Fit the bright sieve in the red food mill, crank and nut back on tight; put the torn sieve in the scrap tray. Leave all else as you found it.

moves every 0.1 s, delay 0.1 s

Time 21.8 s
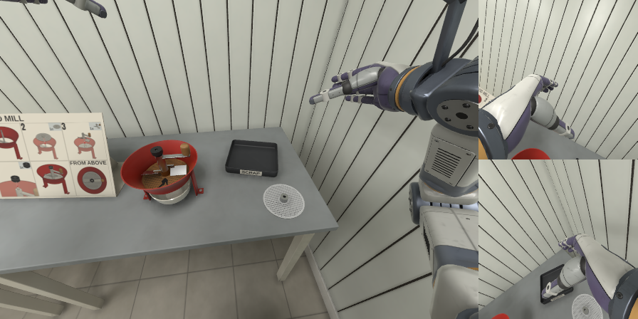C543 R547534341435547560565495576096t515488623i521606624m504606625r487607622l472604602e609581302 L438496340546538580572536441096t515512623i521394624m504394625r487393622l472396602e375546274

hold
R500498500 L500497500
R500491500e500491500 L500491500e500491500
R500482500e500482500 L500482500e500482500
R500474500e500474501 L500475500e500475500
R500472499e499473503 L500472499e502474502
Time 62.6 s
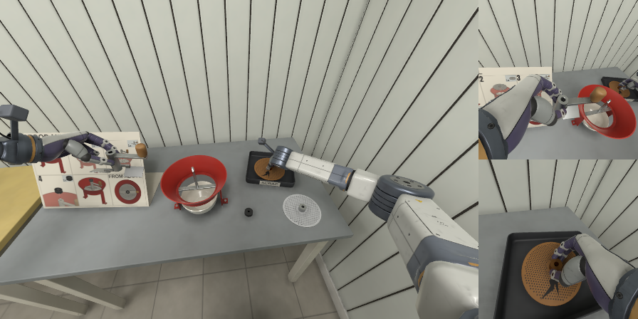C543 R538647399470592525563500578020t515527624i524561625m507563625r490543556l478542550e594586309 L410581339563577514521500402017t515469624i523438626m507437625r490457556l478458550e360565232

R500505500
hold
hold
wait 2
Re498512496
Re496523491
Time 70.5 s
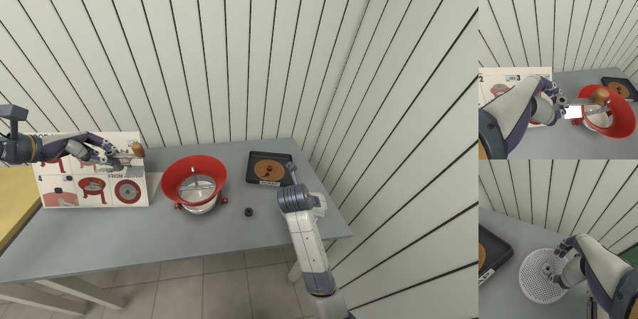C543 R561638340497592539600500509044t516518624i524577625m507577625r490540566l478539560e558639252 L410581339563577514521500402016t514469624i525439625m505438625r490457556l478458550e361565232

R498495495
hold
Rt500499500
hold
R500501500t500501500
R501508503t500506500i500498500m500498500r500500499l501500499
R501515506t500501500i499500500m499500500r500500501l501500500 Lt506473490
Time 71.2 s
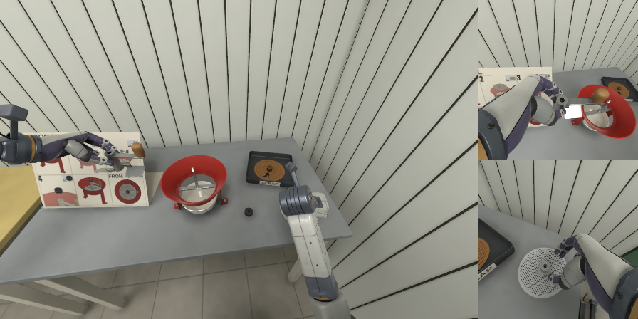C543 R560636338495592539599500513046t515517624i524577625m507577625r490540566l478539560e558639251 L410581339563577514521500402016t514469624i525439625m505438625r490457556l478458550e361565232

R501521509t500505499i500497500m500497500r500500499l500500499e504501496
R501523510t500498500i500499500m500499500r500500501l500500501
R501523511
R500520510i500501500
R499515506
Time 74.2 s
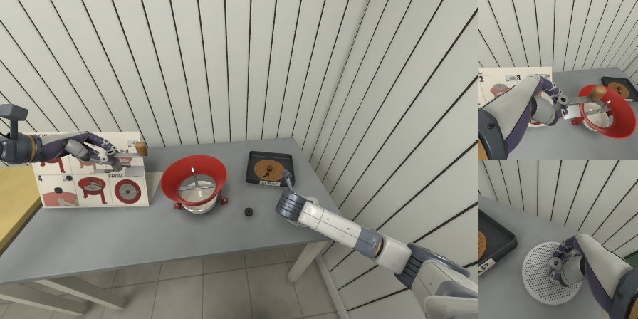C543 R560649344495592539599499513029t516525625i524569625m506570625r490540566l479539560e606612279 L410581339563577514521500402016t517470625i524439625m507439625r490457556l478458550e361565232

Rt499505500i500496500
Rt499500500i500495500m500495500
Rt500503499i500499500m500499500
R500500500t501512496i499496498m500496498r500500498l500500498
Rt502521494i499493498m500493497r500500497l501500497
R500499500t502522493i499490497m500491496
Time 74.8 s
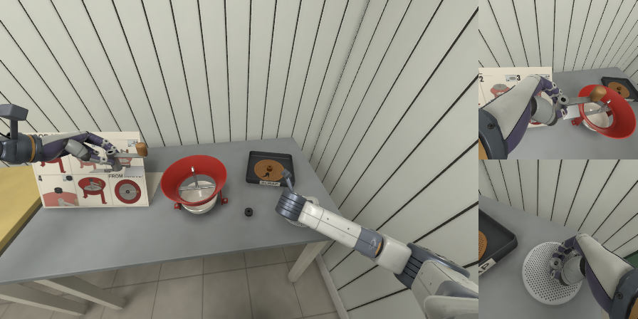C543 R560649344495592539599500513022t515529624i524565625m506566625r490540565l479539559e606612279 L410581339563577514521500402016t516470624i524439625m506438624r490457556l478458550e360565232

R500491500m500490496r500500497l501501497e502495504
R498482501500499501500i498489497r500500497e512471522
R495468501500497501500r500500497l500500498e519445540 Lt502472489m499510496
R493458501500495500500i498490497r500500497l500500498e518433544
R485456500500490500500e508448533
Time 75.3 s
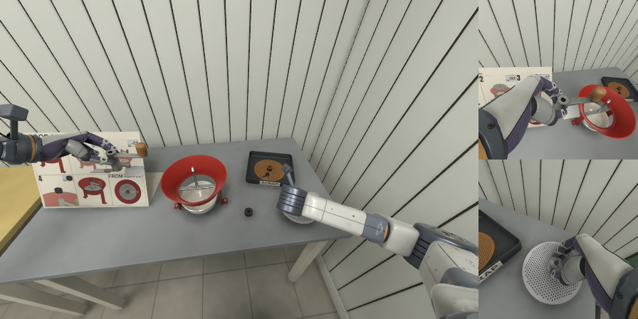C543 R558641345494592539599500516021t515530624i524565625m507566625r490540561l479540555e610602286 L410581339563577514521500402016t515470624i524439625m506438624r490457556l478458550e360565232

R475460501499485500500r500500497l500501498e499468523
R468465501499481500500e492483518
R467467503500480500500e491487516
R467468503500480500500t503520494r499501498l500501498e493484516
R468468504500480500500e491482516
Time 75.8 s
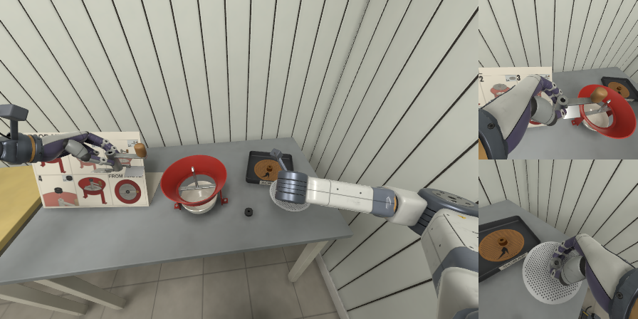C543 R545623345484592536591500542021t515530624i524565625m507566625r491540558l479541553e610586299 L410581339563577514521500402016t515470624i524439625m505438624r490457556l478458550e361565232

R468468503500480500500e490483515
R467468503500480500500r500502499e490484515
R468468503500481500500e489486514
R467468503500480500500e488485514
R466469503500480500500
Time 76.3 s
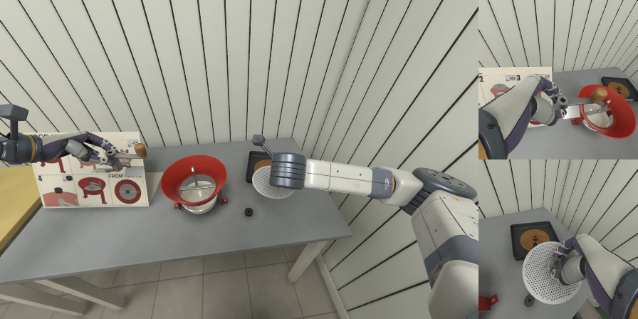C543 R529607346473592528572500569021t516530624i524565625m507566625r490542556l478541551e605578306 L410581339563577514521500402016t515470624i524439625m505438624r490457556l478458550e361565232

R463470504500480501500
R458473504500481501500
R454477505500481500500
R449482505500482500500e467490519
R446488505500483500500e465492518
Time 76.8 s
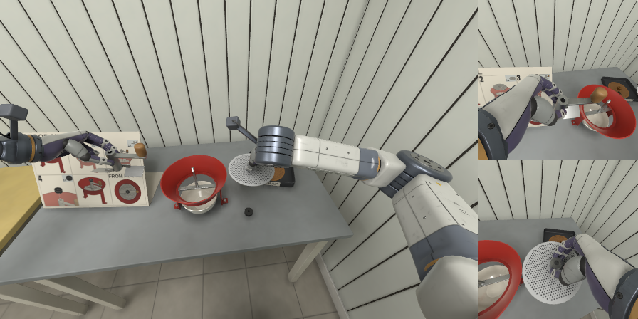C543 R508594348466592517545500589021t516530624i524565625m507566625r490543556l478541551e595572314 L410581339563577514521500402016t515470624i524439625m505438624r490457556l478458550e360565232

R444492504501485501500e461496516
R444495504500486501500e460497514
R444497504500487501500e459498512
R444498505500487500500e459497510
R447498504501488500500e461497508
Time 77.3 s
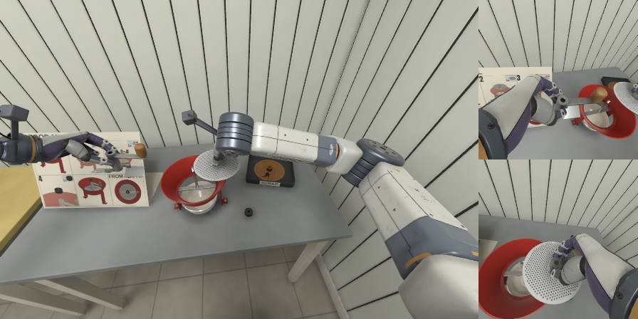C543 R480592350462592508522501598021t516530624i524565625m507566625r490543556l478541551e575570322 L410581339563577514521500402016t515470624i524439625m505438624r490457556l478458550e360565232

R451498504501489501500e464496506
R464504503500492501500e473506502
R479509502500495501500e484511499
R492509501
hold
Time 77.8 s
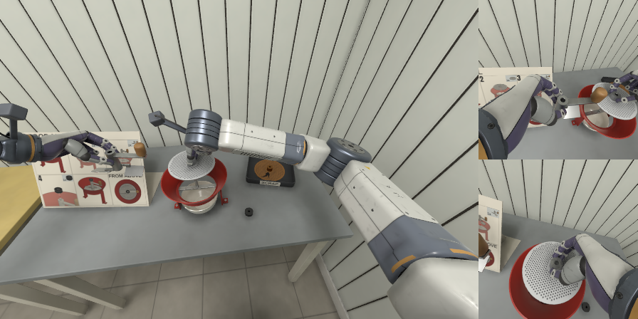C543 R462593351461592502507500600021t516530624i524565625m507566625r490543556l478541551e560570324 L410581339563577514521500402016t514470624i524439625m505438624r490457556l478458550e361565232

hold
hold
hold
R501501499
R501503498
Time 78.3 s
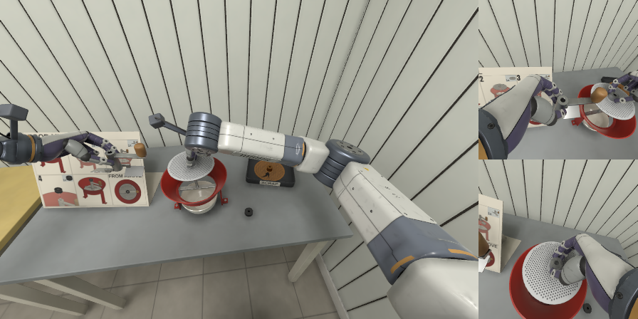C543 R462594351461592503507500600021t516530624i524565625m507566625r490543556l478541551e560571324 L410581339563577514521500402016t514470624i524439625m505438624r490457556l478458550e361565232

R501505498
R501505499
R500506500
R500506500
R500506500 Lt505472489i496518493m500510497
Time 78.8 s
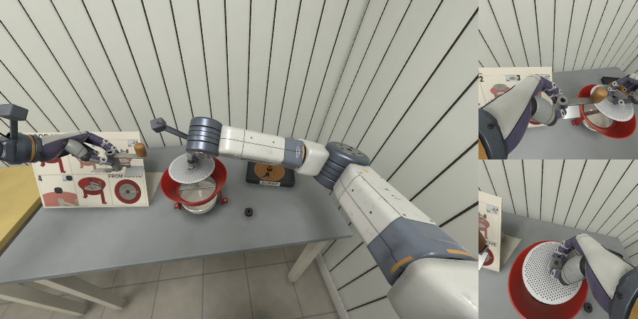C543 R462596351461592503507500600021t516530624i524565625m507566625r490543556l478541551e560573323 L410581339563577514521500402016t514470624i524439625m505438624r490457556l478458550e361565232

R500505499
R500506499
R500506499
R501506500
R501506500
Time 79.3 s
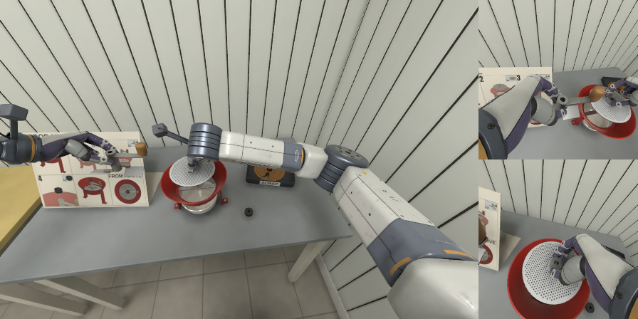C543 R462599350461592503507500600021t516530624i524565625m507566625r490543556l478541551e560575323 L410581339563577514521500402017t515470624i522439626m505438625r490457556l478458550e361565232

R501506500
R500505500
R500504500
hold
Lt503472489
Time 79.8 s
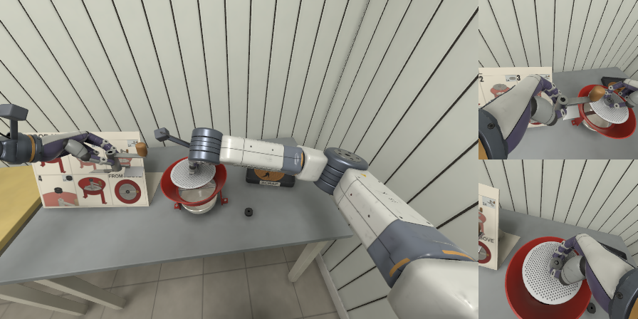C543 R462602351461592503507500600021t516530624i524565625m507566625r490543556l478541551e561576323 L410581339563577514521500402017t515470624i522439626m505438625r490457556l478458550e361565232

hold
hold
R500507500
R500515500
R500523500
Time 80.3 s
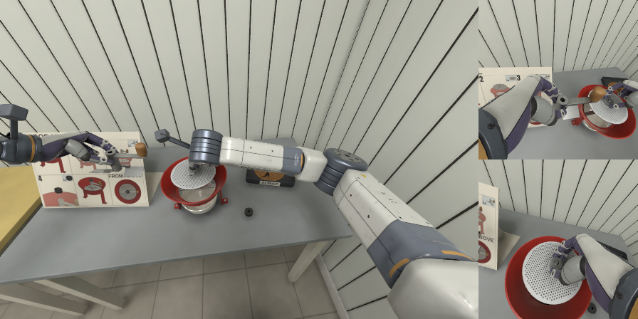C543 R462604351461592503507500600021t516530624i524565625m507566625r490543556l478541551e561577322 L410581339563577514521500402017t515470624i522439626m505438625r490457556l478458550e361565232

R501525500
R501527499e503511496
R500527499t504520494m499489496e503510496
R500524500
R500519500
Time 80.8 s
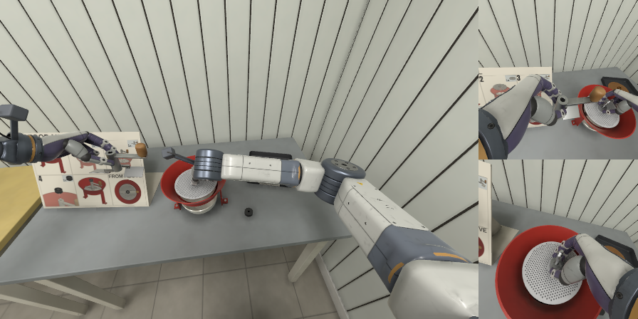C543 R462617351461592503507500600021t516529624i524565625m506565625r490543556l478541551e562583320 L410581339563577514521500402017t515470624i522439626m505438625r490457556l478458550e360565232

R500513500
R500509499 Lt502472489i499518493
hold
Rt501520493m499491496
hold
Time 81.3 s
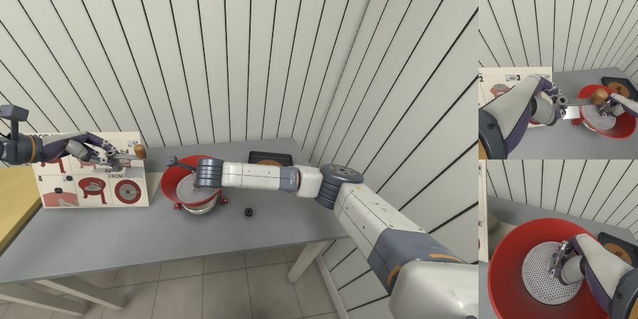C543 R462622351461592503507500600021t517529624i524565625m506564625r490543556l478541551e562586319 L410581339563577514521500402016t512469624i523439626m506437626r490457556l478458550e360565232

Lt506473490i497516493m500512495
hold
R500500500t500510497i499495498m500496498
Rt501500500i500499500m501500500
Rt500498500i500502500m500502500 Lt508473490
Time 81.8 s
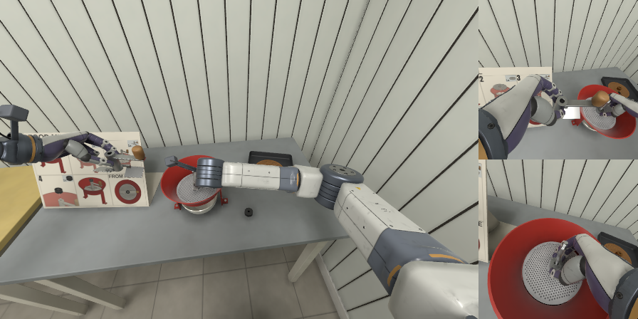C543 R462622351461592503507500600022t516529624i524565625m505565624r490543556l478541551e562586319 L410581339563577514521500402016t512469624i523440625m506437626r490457556l478458550e361565232

Rt501496500i500504500m500504500
Rt500490500i500511500m500511500r500499502l500499501
Rt499486500i500513500m500513501r500497503l501497503
Rt498490500m501509501r500498506l500498505
Ri500504500m501505501r500499504l500499503
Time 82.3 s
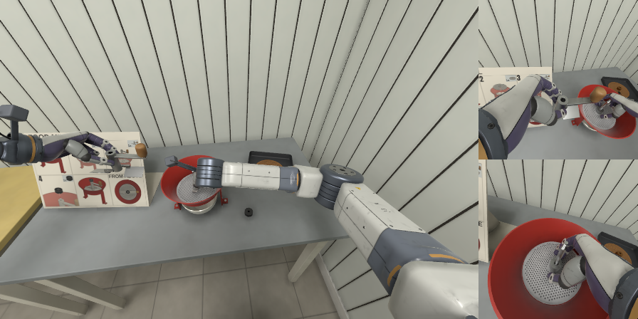C543 R462622351461592503507500600046t516516625i524577625m505576625r490540558l479539553e562586319 L410581339563577514521500402017t515470624i523439625m506438625r490457556l478458550e361565232

Rm501503500r500500503l500500502
Rr500500502l501500502
Rr500500502
Rr500500502
Rm500499500r500500502l500500502
Rr500500502 Lt503472489i498517493m500510496
Rt500501500r500500502l500500502
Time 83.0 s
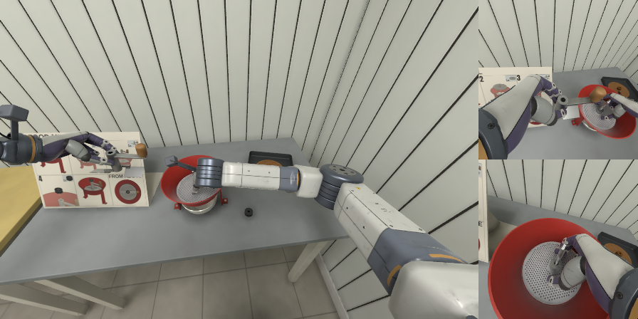C543 R462622351461592503507500600051t515514624i524579625m506580625r490540564l479539558e562586319 L410581339563577514521500402017t515470624i523439625m506438625r490457556l478458550e361565232

R500499500
R502495500
R505488499
R511476499
R516464499e513480506
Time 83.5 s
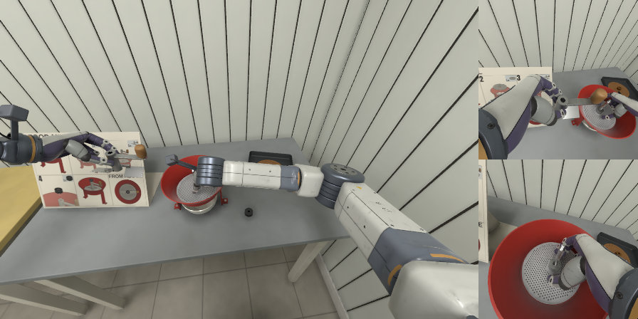C543 R463620350461592503507500600050t515514625i524579625m506579625r490540566l479539560e563586319 L410581339563577514521500402017t514470624i523439625m507437625r490457556l478458550e361565232

R520454499
R523450498500499499500
R528456496500496497500
R536467493501491495500
R542482490502487493500e541482493
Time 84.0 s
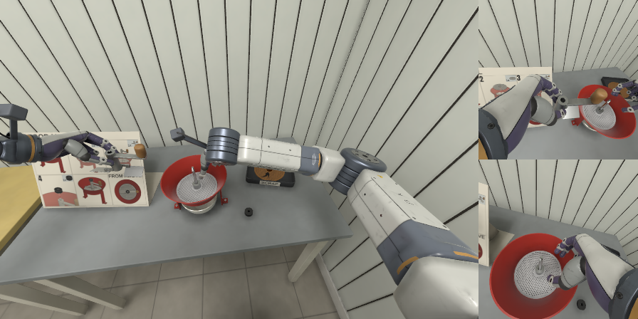C543 R473599350462592503506500600050t515514625i524579625m506579625r490540566l479539560e571575322 L410580339563577514521500402017t514470624i523439625m507437625r490457556l478458550e361565232

R544495489503484491500 Lt506472489m499511495
R542504489502483490500
R541507489502483490500
R539511489502483490500 L504500501
R537517489502483490500 L513501503500500499500
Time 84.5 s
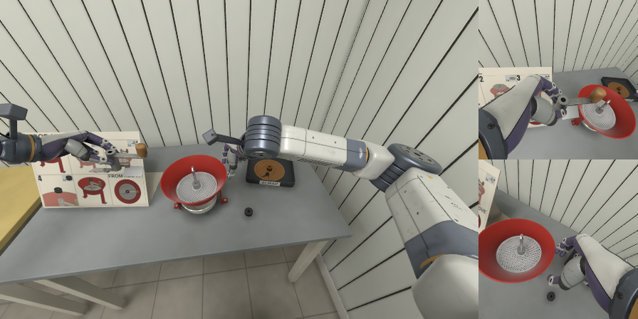C543 R494596345476597499480496598050t515514625i524579625m506579625r490540566l479539560e592569316 L410580339563577514521500402016t515470624i523439625m506438624r490457556l478458550e360565232

R532528491502484491500 L527502505500500497500
R525541493502484491500e527509480 L541503509501500496500
R516551496502486492500e516513485 L550504511501500495500
R507556498502488493500e507517490 L555504513501500494500
R502556499502491495500 L556504513501500494500
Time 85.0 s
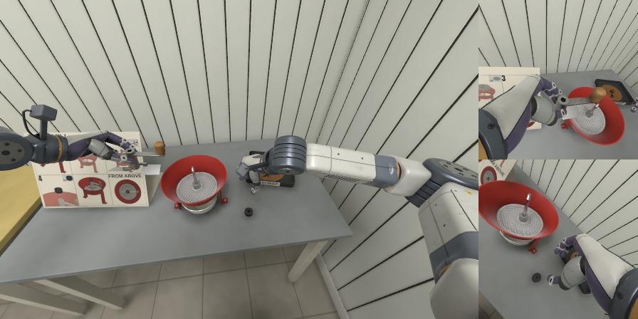C543 R508612341492600498454498589050t515514625i524579625m506579625r490540566l479539560e606572307 L425582343566574514521500402016t515470624i523439625m506438624r490457556l478458550e362571240

R499553500502492496500 L556504512501500494500
R499545500501493496500 L556504511501500495500
R500533500501495497500 L554504511501500495500
R500520499501497498500 L545506510501500496500t503472489m500510497
L529509506501500497500
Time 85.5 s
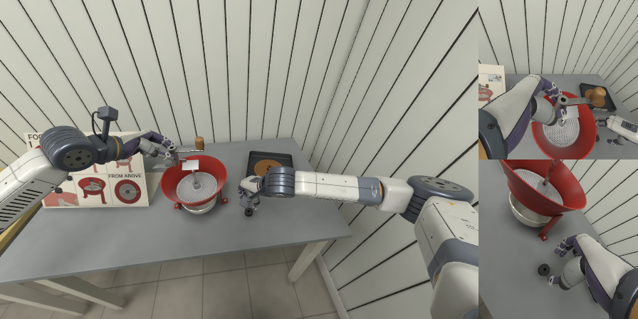C543 R509636340500600500442500581050t515514625i524579625m506579625r490540566l479539560e606582304 L452584349573567515521499402016t515470624i523439625m506438624r490457556l478458550e371582258

R500502499 L514509503
L504505500
hold
L500500500500500499500
L500500500
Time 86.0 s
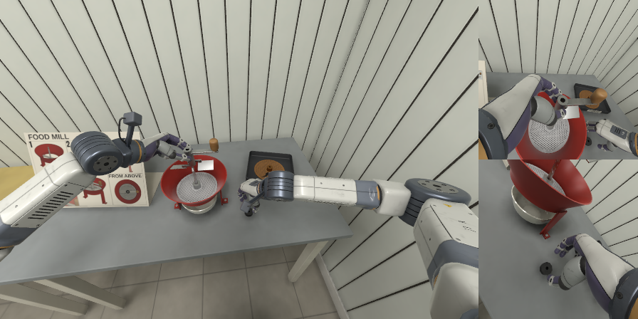C543 R509638340500600500441500581050t515514625i524579625m506579625r490540566l479539560e606583304 L460587351574565516521500402017t514470624i523439625m506437625r490457556l478458550e375586263

hold
hold
L500501500499500502500
L501503501497500504500
L501504501497500504500
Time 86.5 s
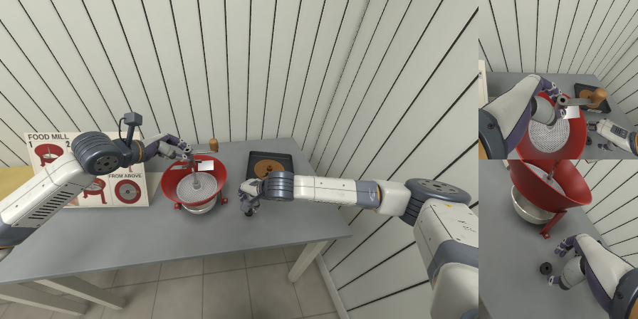C543 R509638340500600500441500581050t515514625i524579625m506579625r490540566l479539560e606583304 L460587351574566515521499402017t514470624i523439625m506437625r490457556l478458550e375587263

L501505501498500503500t506472489m499512495
L500506500
L500506499
L500506499
L500506500500500499500
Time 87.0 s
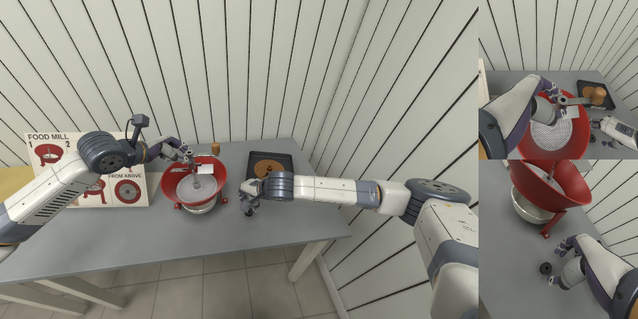C543 R509638340500600500441500581050t515514625i524579625m506579625r490540566l479539560e606583304 L460590351571569513521497402016t515470624i523439625m506438625r490457556l478458550e376587265

L500506500
L500506500
L500506500t504472489m500510496
L500506500
L500505500e498499498
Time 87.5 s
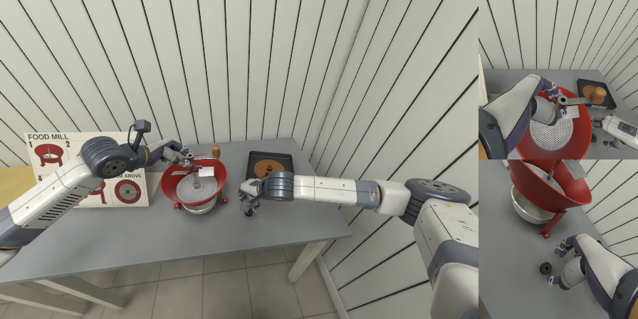C543 R509638340500600500441500581050t515514625i524579625m506579625r490540566l479539560e605583304 L461594351571569513521497402016t515470624i523439625m506438625r490457556l478458550e376588264

L500505500
L499505500
L500503499
hold
hold
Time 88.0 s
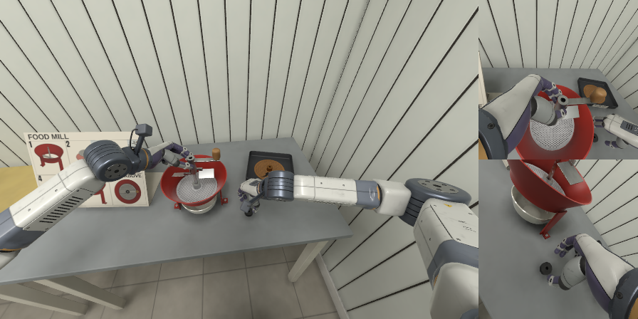C543 R509638340500600500441500581050t515514625i524579625m506579625r490540566l479539560e606583304 L460596351571569513521497402016t515470624i523439625m506438625r490457556l478458550e376588263

R500500500
hold
R500506499 L500505500
R500513499 L500513500
R501520498 L500521500
R501521499e499507497 L500525500
